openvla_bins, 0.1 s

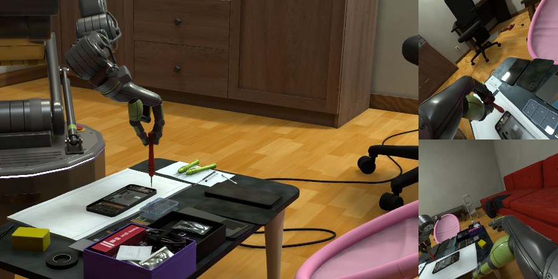R -568 -84 1221, 84 45 30, 31 6 -95, 96, tips 15 -12 123, 21 106 124, 4 106 125, -13 107 122, -28 104 102. L -126 -1 1393, 11 94 32, -77 29 -56, 0, tips 13 -40 124, 24 -56 126, 6 -53 124, -11 -43 56, -22 -42 51. Camera 796, 2 -96 -28

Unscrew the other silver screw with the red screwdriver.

128 128 128 128 128 128 255 128 128 128 128 128 128 128 128 128 128 128 128 128 128 128 128 127 128 128 158 138 0 128 128 128 128 128 128 128 128 128 128 128 128 128 128 128
